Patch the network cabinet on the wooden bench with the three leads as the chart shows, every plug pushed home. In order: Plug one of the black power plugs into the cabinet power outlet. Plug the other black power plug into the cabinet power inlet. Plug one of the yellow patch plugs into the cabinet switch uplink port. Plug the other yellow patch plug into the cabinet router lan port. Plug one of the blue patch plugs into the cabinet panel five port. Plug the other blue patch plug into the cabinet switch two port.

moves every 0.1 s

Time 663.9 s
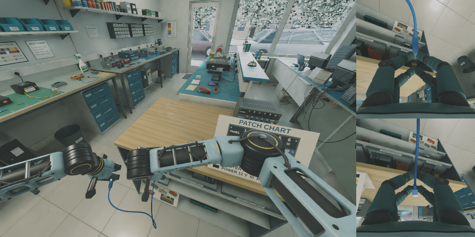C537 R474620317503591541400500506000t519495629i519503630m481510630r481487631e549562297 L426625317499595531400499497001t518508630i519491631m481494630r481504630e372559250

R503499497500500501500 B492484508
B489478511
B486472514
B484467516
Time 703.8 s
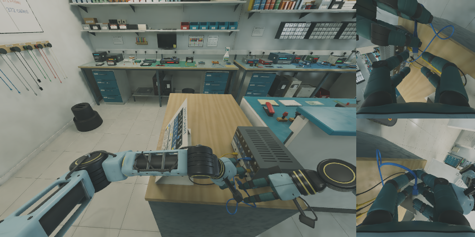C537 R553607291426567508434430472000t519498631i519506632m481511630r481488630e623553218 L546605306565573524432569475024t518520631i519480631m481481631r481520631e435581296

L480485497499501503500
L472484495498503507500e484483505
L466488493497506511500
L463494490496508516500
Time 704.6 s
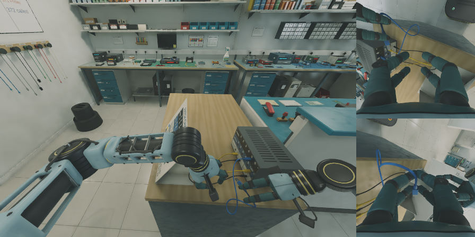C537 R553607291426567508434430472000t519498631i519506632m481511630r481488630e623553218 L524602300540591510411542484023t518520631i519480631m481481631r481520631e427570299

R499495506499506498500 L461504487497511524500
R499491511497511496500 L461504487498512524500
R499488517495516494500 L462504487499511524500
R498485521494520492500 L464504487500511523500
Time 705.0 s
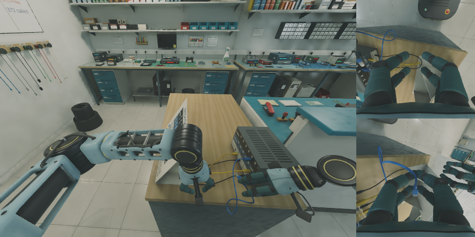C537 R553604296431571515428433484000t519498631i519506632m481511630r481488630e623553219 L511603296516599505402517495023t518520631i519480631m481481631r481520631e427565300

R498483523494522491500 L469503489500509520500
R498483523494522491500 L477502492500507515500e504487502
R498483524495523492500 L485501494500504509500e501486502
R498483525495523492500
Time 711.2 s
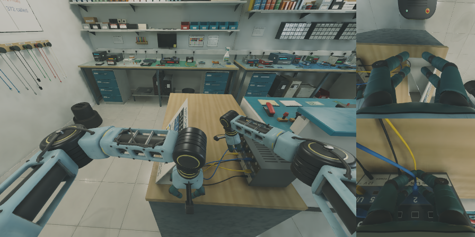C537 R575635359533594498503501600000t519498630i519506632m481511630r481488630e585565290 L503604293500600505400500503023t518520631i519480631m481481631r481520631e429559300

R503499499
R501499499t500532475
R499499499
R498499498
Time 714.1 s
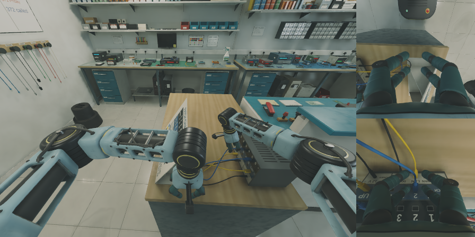C537 R572630359533594498504501600023t519480631i519519631m481520631r481480631e583564291 L503604293500600505400500503023t518520631i519480631m481481631r481520631e428559300

R485451500e496477504
R484440499e496473504
R483433498e494473505
R482430496e492470504
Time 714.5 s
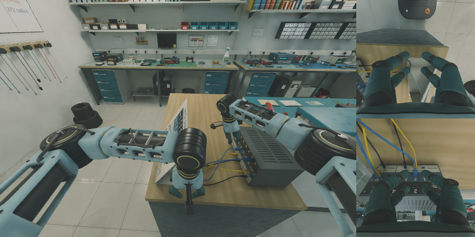C537 R567611359533594499504500600023t519480631i519519631m481520631r481480631e583556292 L503604293500600505400500503023t518520631i519480631m481481631r481520631e428560300

R481429494
R480431493
R481435492
R484448493e485474503
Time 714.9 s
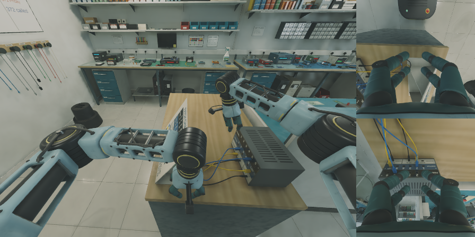C537 R560588358533594499504500600023t519480631i519519631m481520631r481480631e581546292 L503604294500600505400500503023t518520631i519480631m481481631r481520631e428559300

R488463495e487477501
R493479497
hold
R499496498
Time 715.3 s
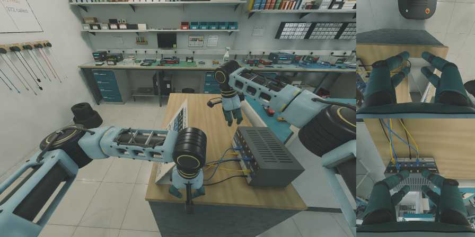C537 R558582357534594498504501600023t519480631i519519631m481520631r481480631e578540292 L503604294500600505400500503023t518520631i519480631m481481631r481520631e428559300

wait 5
R500500499
hold
hold
R500500498
hold
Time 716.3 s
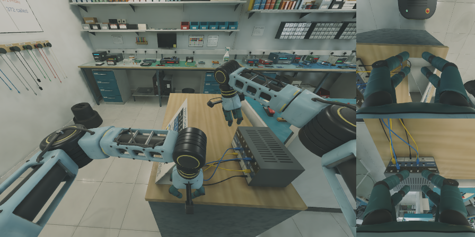C537 R558582357534594498504501600023t519480631i519519631m481520631r481480631e578540292 L503604294500600505400500503023t518520631i519480631m481481631r481520631e428559300

hold
hold
hold
hold
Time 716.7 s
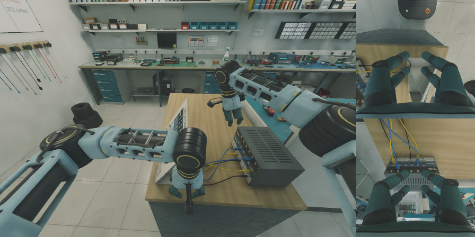C537 R559582357534594498504501600023t519480631i519519631m481520631r481480631e578540292 L503604294500600505400500503023t518520631i519480631m481481631r481520631e428559300

hold
hold
hold
hold
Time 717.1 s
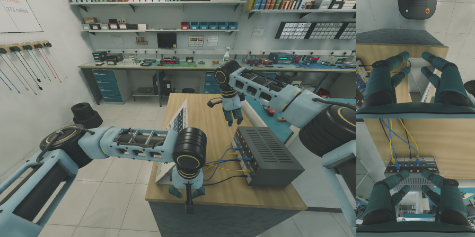C537 R559582357534594498504501600023t519480631i519519631m481520631r481480631e578540292 L503604294500600505400500503023t518520631i519480631m481481631r481520631e428559300

done
